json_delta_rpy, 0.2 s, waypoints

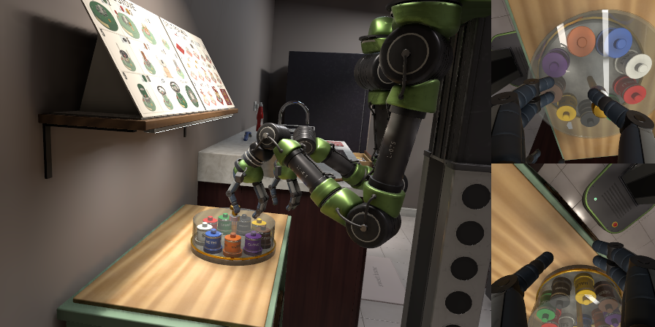R 353 -175 119, -1 0 -100, -79 62 0, 53, tips 0 -36 146, 12 34 146, -12 34 147. L 450 25 143, 0 0 -100, 97 -26 0, 45, tips 0 29 144, 12 -33 147, -12 -33 146. Base. Camera 295 1087 477, 15 -97 -18, -99 -16 5

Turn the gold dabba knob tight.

{"right": {"position": {"x": -0.4, "y": -1.4, "z": -0.2}, "rotation": {"roll": 0.1, "pitch": -0.1, "yaw": 0.0}, "grip": 0.41, "thumb": {"thumb_x": 0.0, "thumb_y": 0.1, "thumb_z": 0.1}, "index": {"index_x": 0.0, "index_y": 0.2, "index_z": 0.0}, "middle": {"middle_x": 0.0, "middle_y": 0.5, "middle_z": -0.8}}, "left": {"position": {"x": 20.0, "y": -9.6, "z": 0.3}, "rotation": {"roll": 0.2, "pitch": -0.1, "yaw": 0.2}, "grip": 0.39, "thumb": {"thumb_x": 0.0, "thumb_y": 4.3, "thumb_z": 1.2}, "index": {"index_x": 0.0, "index_y": 0.1, "index_z": 0.1}, "middle": {"middle_x": 0.0, "middle_y": -0.1, "middle_z": 0.0}}, "base": {"forward": 0.2, "left": -0.1, "turn_left": 0.0}}
